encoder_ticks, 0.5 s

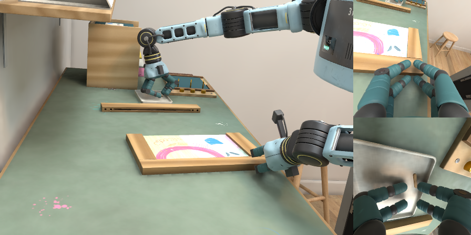R joints 70 52 -84 41 -89 92 -31, 465 -501 4, -30 9 -95, -90 -35 26, 15, tips 19 -15 108, 19 16 110, -19 16 109, -19 -16 109. L joints 9 71 -53 131 -80 31 -145, 280 69 29, 3 -84 -54, -97 -14 18, 4, tips 19 10 131, 19 -10 131, -19 -10 131, -19 10 131. Torso joints 672. Base. Camera 641 898 396, -16 -94 -31, -99 13 10
2841,2640,1096,2517,1032,3100,1692,15,19,-15,108,19,16,110,-19,16,109,-19,-16,109,2152,2855,1442,3536,1133,2404,402,4,19,10,131,19,-10,131,-19,-10,131,-19,10,131,672,0,0,2048

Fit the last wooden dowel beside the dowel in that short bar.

2840,2639,1096,2515,1033,3100,1691,5,19,-11,109,19,10,109,-19,11,110,-19,-11,109,2152,2855,1442,3535,1133,2405,402,4,19,10,131,19,-10,131,-19,-12,132,-19,10,131,672,0,0,2048
